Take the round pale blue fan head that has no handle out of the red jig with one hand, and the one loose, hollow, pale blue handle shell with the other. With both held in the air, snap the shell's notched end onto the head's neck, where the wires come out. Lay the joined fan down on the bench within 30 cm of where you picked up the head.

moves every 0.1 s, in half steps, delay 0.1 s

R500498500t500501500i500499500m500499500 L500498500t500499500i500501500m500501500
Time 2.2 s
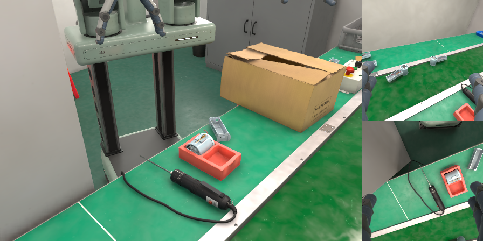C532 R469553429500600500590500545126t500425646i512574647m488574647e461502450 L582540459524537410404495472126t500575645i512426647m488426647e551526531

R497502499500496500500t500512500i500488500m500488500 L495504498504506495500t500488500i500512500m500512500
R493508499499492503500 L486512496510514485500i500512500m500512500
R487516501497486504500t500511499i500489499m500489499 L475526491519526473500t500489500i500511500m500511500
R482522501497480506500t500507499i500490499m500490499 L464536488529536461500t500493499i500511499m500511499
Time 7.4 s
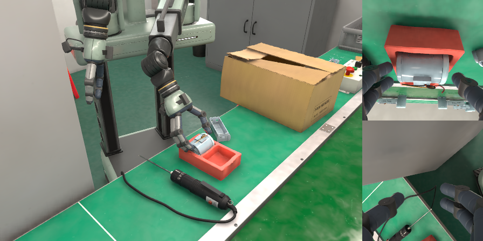C532 R440594429486595471492528596050t500465645i512532647m488532647e442540470 L510630431550577461564498577077t500547645i512453647m488453647e483578479

R516502489495560475500 Li500505500m500505500
R520502487495568471500 L500500500i500500499m500505500
R522504486493572467500 Lt500499500i500499500m500505500
R522502486495574466500 Lt500495500i500499500m500505500
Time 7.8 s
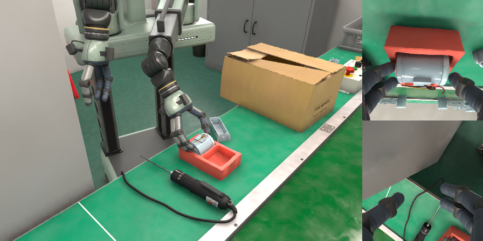C532 R443594427490596473531529590050t500465645i512532647m488532647e442540467 L510630430550577461564498577072t500545645i512454646m488458647e483578479

R522502486495576466500 Lm500505500
R522502486495576466500 Lt500495500m500505500
R522504486493576467500 Lt500494499i500506500m500505499
R522504486493576467500 Lt500480497i500517499m500515498
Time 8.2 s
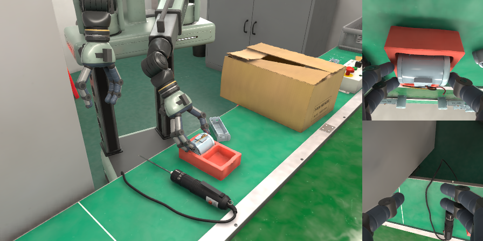C532 R446595424496596472567523570050t500465645i512532647m488532647e442540465 L510630430550577461564498577069t500542645i512453646m488460647e483578479

R523504487495576466500 L500496500t500468492i500526497m500526495
R525504488495576466500 L501484502t500465490i500528495m500529493
R525504491496576468500 L501468502t500464489i500530495m500531493
R528504493496576468500 L500442500m500531492
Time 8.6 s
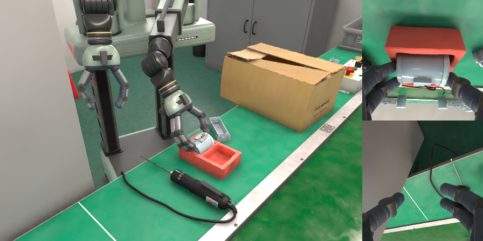C532 R450596422502595469596507528050t500465645i512532647m488532647e443541465 L510629431550577461564498577064t500539645i512456647m488461647e483576479

R529506495496576468500 L504424500499496503500i500530494
R530506497497576465500 L521426504493482516500
R531508499497576465500 L543438511486464528500
R535508501497576465500 L561462514478448539500
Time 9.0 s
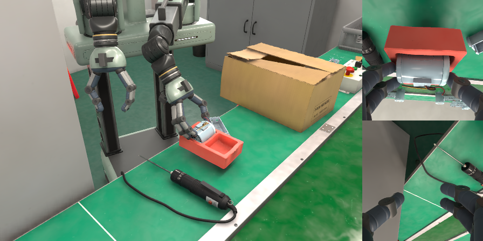C532 R455597421506594465598488484050t500465645i512532647m488532647e445543466 L512618431547580462557505582064t500539645i512456647m488461647e486566479

R536508503498576467500 L572480517477442545500
R540508505498576467500 L574494518476438548500
R541510507499576466500 L576496517476438548500
R543512511498576464500 L574498518474436549500
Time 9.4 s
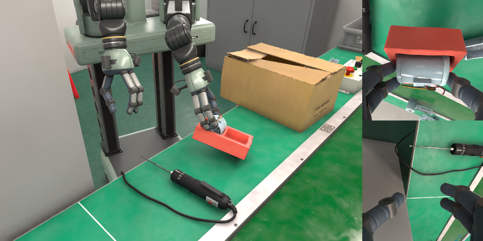C532 R462599421508592461578470444050t500465645i512533647m488532647e449545469 L524616434537587466521528594064t500539645i512456647m488461647e501561480

R546512513498576464500 L574498518474438549500
R549512518500576463500 L572498517477436549500
R553514521501576465500 L567498518477436549500
R556516526503576464500 L564500517482436549500
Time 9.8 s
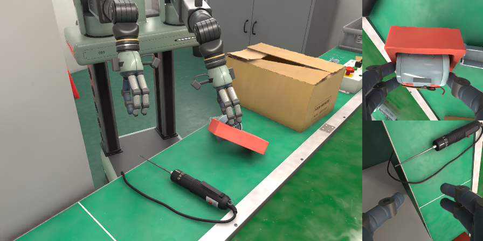C532 R470601424508590457539457418050t500465645i512533647m488532647e455548473 L535615436524590464477541588064t500538645i512454646m488459646e516558482

R560518530503574464500 L562508521484434550500t500467490i500533494m500533492
R567520538502574462500 L559514520488434552500t500467490i500533495m500533494
R572522542504574461500 L554518518491434553500
R580524549504574459500 L548522517493434554500
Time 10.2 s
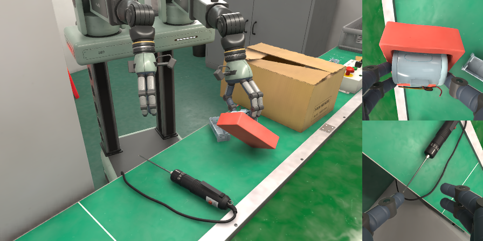C532 R479604429508589455498455411050t500465645i512533647m488532647e461551477 L543613438513590459441540570065t500535645i512450646m488456646e526557486

R586528555504572459500 L541526516496432555500
R594530567506572458500 L534528516498432558500
R599534575507570455500 L527528515499434560500
R604536584509570454500 L520528512500436562500
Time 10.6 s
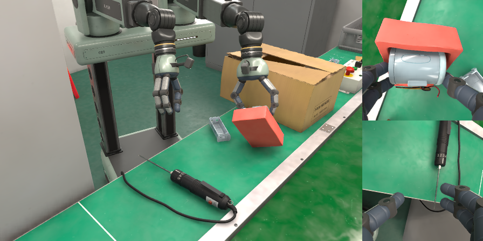C532 R496610440510588453446465423050t500466645i512533647m488533647e473556488 L552612440503589454408520534066t500532644i512446646m488453646e540557490

R608536587509570454500 L514528508500436562500
R609538588509570454500 L508528507499436564500
R609538588508570452500 L503528505500436566500
R605540586507566455500 L497526504499438567500
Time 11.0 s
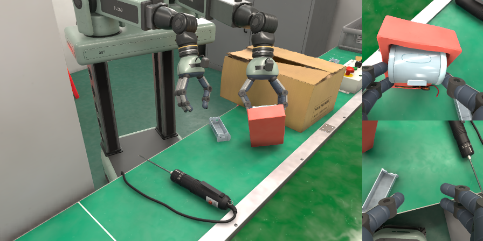C532 R512616453514587452417484447050t500466645i512533647m488533647e482560497 L555614441494587450400494502052t500526643i512448646m488468646e546559493

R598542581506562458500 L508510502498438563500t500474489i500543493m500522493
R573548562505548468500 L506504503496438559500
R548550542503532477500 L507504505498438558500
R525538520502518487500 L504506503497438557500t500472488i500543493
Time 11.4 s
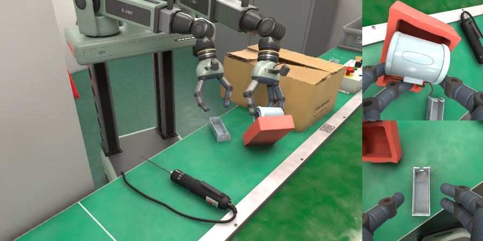C532 R527623466516584449403505477050t500465645i512533647m488533647e494567508 L556615441484581444414461468045t500527644i512449645m488482644e552563496

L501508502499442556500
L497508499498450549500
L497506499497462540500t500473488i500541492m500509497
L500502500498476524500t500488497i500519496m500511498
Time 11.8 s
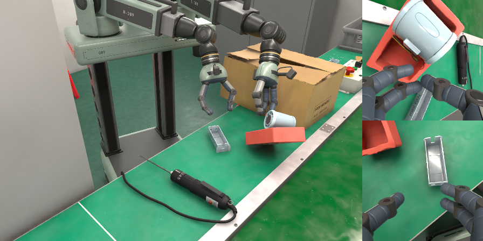C532 R529627467517584449402509483050t500466645i512533647m488533647e497571510 L557616441481575437446438443000t500502633i512488640m488494639e555567501

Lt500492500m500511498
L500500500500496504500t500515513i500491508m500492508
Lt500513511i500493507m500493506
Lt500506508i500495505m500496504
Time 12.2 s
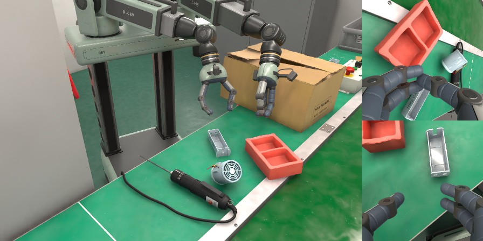C532 R529627467517584449402509483050t500466645i512533647m488533647e497571510 L557616441480574435452435441000t500504640i512490644m488493644e555568501

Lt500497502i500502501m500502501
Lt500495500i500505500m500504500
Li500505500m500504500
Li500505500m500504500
